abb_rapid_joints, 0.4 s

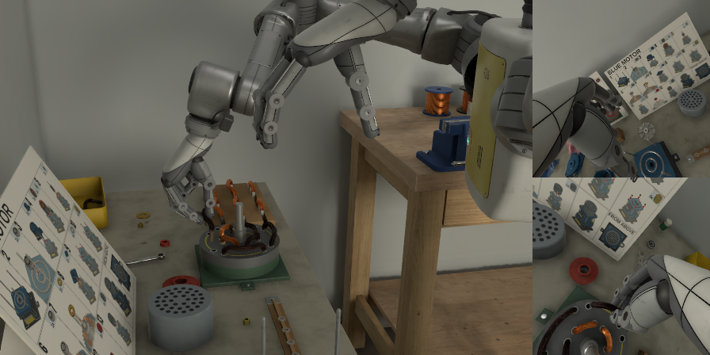R joints 97 36 -97 107 79 -61 74, 597 21 111, -34 -12 -93, 88 32 -36, 3, tips 17 40 135, 26 60 136, 7 60 135, -11 47 60. L joints 101 113 -61 136 -83 93 -111, 368 351 375, 0 0 -100, -92 -39 0, 104, tips 9 10 133, 25 -112 135, 6 -113 135, -11 -113 131. Torso joints 695. Base. Camera 321 1020 566, 15 -92 -35, -99 -16 0
T_ROB_R: MoveAbsJ [97.2,36.3,-97.3,106.8,79.1,-60.6,74.4], vmax, fine, tool0;
T_ROB_R: g_MoveTo 3.4;
T_ROB_R: Set_thumb [16.8,40.3,134.5];
T_ROB_R: Set_index [25.6,59.6,135.6];
T_ROB_R: Set_middle [7.2,60.3,134.9];
T_ROB_R: Set_ring [-10.7,46.8,60.1];
T_ROB_L: MoveAbsJ [101.2,112.5,-61.1,135.5,-83.5,92.6,-110.8], vmax, fine, tool0;
T_ROB_L: g_MoveTo 103.7;
T_ROB_L: Set_thumb [8.8,9.9,133.1];
T_ROB_L: Set_index [24.9,-112.5,134.8];
T_ROB_L: Set_middle [6.5,-112.6,135.3];
T_ROB_L: Set_ring [-11.4,-113.3,131.3];
Set_torso [694.8];
Set_base [0.0,0.0,0.0];

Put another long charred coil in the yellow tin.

T_ROB_R: MoveAbsJ [100.1,34.9,-98.8,101.0,82.3,-62.5,63.7], vmax, fine, tool0;
T_ROB_R: g_MoveTo 0.0;
T_ROB_R: Set_thumb [17.9,53.6,130.2];
T_ROB_R: Set_index [24.0,52.3,132.9];
T_ROB_R: Set_middle [6.3,55.1,132.5];
T_ROB_R: Set_ring [-10.6,46.8,60.2];
T_ROB_L: MoveAbsJ [101.3,112.4,-61.0,135.3,-83.4,92.8,-110.9], vmax, fine, tool0;
Set_torso [693.3];
Set_base [0.0,-0.1,0.0];
